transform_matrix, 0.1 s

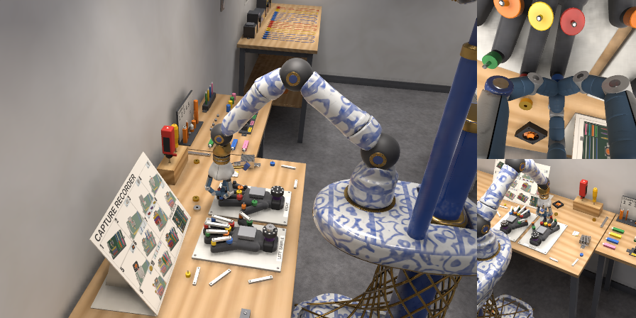R 557 -64 60, 0 0 -100, 14 99 0, 0, tips 0 -6 132, 7 5 132, -6 4 131. Base. Camera 289 1164 1013, 14 -83 -54, -98 -18 3
matrix: -0.991 0.137 0.003 0.557 0.137 0.991 -0.005 -0.064 -0.004 -0.004 -1.000 0.060; gripper: 0.000; thumb: 0.000 -0.006 0.132; index: 0.007 0.005 0.132; middle: -0.006 0.004 0.131
base: 0.000 0.000 0.000

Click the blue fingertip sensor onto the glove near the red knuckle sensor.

matrix: -0.991 0.137 0.003 0.555 0.137 0.991 -0.005 -0.064 -0.003 -0.004 -1.000 0.049; gripper: 0.002; thumb: 0.000 0.007 0.122; index: -0.010 -0.006 0.116; middle: 0.010 -0.005 0.117
